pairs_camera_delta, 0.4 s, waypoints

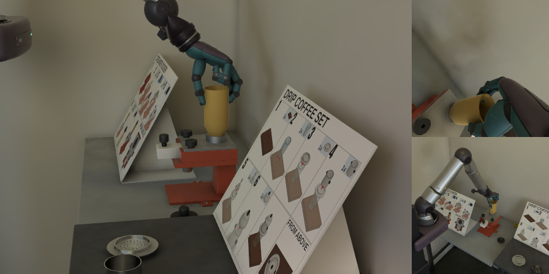R 25 -89 1458, 10 99 4, 95 -11 30, 49, tips 15 14 124, 23 78 125, 5 77 124, -10 43 56, -22 42 51. Base. Camera 509, -1 -96 -28

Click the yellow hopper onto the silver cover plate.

position x=-1 y=-3 z=-2 rotation rx=+0.0 ry=-0.3 rz=+0.5 grip=-15 thumb thumb_x=+3 thumb_y=+34 thumb_z=-9 index index_x=-1 index_y=-16 index_z=-3 middle middle_x=+0 middle_y=-15 middle_z=-4 ring ring_x=+0 ring_y=-1 ring_z=+0 little little_x=+0 little_y=+0 little_z=+0 | base forward=+0 left=+0 turn_left=+0.0
